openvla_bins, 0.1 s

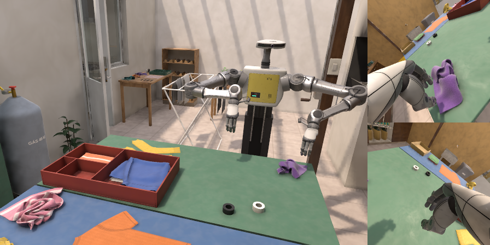R 303 38 1589, -1 92 39, -30 36 -88, 32, tips 15 26 134, 25 75 135, 6 75 136, -12 75 131. L 729 179 1561, -4 95 30, 52 -24 82, 32, tips 15 -27 134, 25 -75 136, 6 -75 135, -12 -75 131. Base. Camera 1595, 2 -94 -34

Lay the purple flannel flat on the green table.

128 128 128 128 128 128 78 128 128 128 128 128 128 128 128 128 128 128 128 130 130 128 128 128 128 79 128 128 128 128 128 128 128 128 128 128 128 128 128 128 128
